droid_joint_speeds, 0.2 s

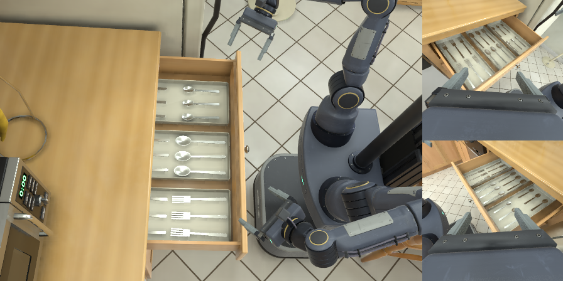R joints 7 1 -21 97 37 76 79, 424 -282 267, 38 70 -60, 88 -48 0, 99. L joints 20 -10 -1 110 36 61 100, 407 248 273, 52 -60 -61, -69 -72 11, 110. Torso joints 353. Camera 626 551 1352, -7 -42 -91, -100 0 8

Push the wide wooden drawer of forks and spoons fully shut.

[-0.01, -0.28, 0.03, 0.32, -0.17, -0.25, 0.61, 0.46, 0.07, -0.25, 0.10, 0.27, -0.11, -0.21, 0.45, 0.36, 0.000]
